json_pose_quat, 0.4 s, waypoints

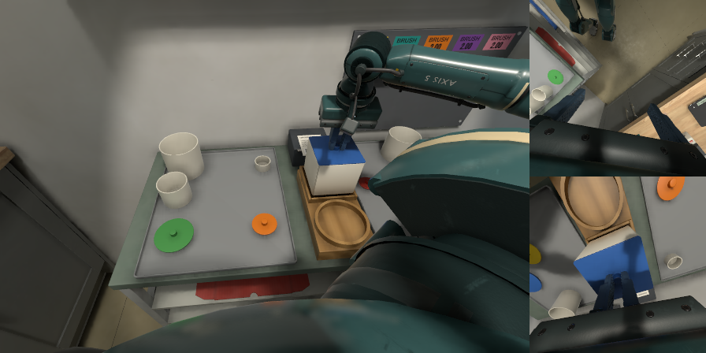R 323 -473 1034, 13 -13 -98, 70 72 0, 14. L 332 278 1273, 0 0 -100, 0 100 0, 110. Base. Head -40 45. Camera 92 -53 1376, 54 -46 -71, -65 -76 0
{"right": {"position": [0.323, -0.473, 1.034], "rotation": [0.083, 0.374, 0.923, -0.036], "gripper": 0.014}, "left": {"position": [0.332, 0.278, 1.273], "rotation": [0.000, 0.000, 1.000, 0.000], "gripper": 0.110}, "base": [0.000, 0.000, 0.000], "head": [-0.702, 0.787]}

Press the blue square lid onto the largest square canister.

{"right": {"position": [0.323, -0.473, 1.021], "gripper": 0.000}, "left": {"position": [0.331, 0.279, 1.273]}}
